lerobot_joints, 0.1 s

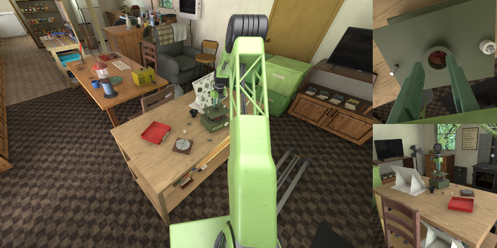R joints 12 50 89 0 41 -32, 937 -178 196, 0 1 -100, 34 -94 0, 32. Torso joints 816. Base. Head -8 43. Camera 22 183 892, 72 -10 -68, -14 -99 0
{"j1.pos": 11.6, "j2.pos": 50.0, "j3.pos": 89.0, "j4.pos": 0.5, "j5.pos": 41.1, "j6.pos": -31.9, "grip.pos": 31, "t1.pos": 815.7, "forward.pos": 0.0, "left.pos": 0.0, "turn_left.pos": 0.0, "pan.pos": -8.0, "tilt.pos": 43.1}

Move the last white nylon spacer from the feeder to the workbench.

{"j1.pos": 14.4, "j2.pos": 51.5, "j3.pos": 85.2, "j4.pos": 0.2, "j5.pos": 43.3, "j6.pos": -34.6, "grip.pos": 31, "t1.pos": 815.6, "forward.pos": 0.0, "left.pos": 0.0, "turn_left.pos": 0.0, "pan.pos": -8.1, "tilt.pos": 43.0}
